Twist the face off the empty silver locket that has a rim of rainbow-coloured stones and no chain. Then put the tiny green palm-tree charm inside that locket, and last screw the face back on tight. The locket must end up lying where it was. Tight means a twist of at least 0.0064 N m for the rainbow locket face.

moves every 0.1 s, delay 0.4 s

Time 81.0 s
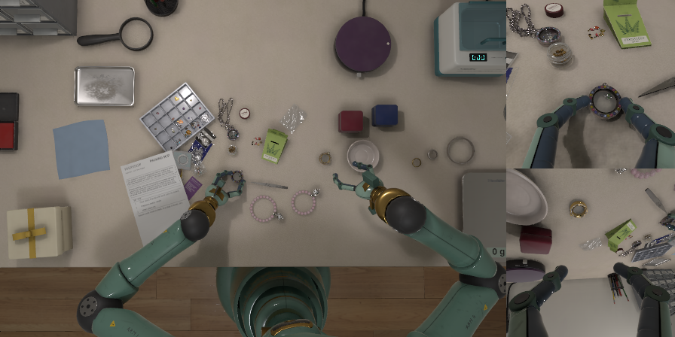C587 R552697259458577549415486449040t500474597i500525597e619686203 L490728257544563564583500444026t500531597i500495597e425689186

L512480532499483500500
L515491543499482501500
L516500544500482500500i500509496
L515507539501482500500e539517531
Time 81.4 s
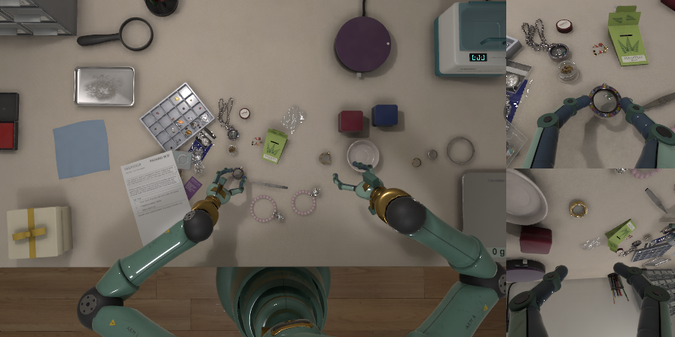C587 R552697259458577549415486449040t500474597i500525597e619685203 L491718261535564569589500455026t500532597i500495597e427689191

L512513531502484500500e535514523
L508517524502486500500e531512515
L505518518501492500500
L503516513
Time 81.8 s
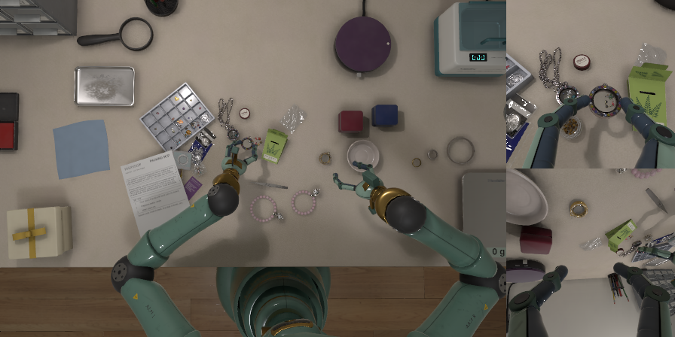C587 R553697259458577549415486449040t500474597i500525597e619686203 L497718279516564575598500480026t500532597i500495597e443698205

L502512508
L501508504
L501504502
hold
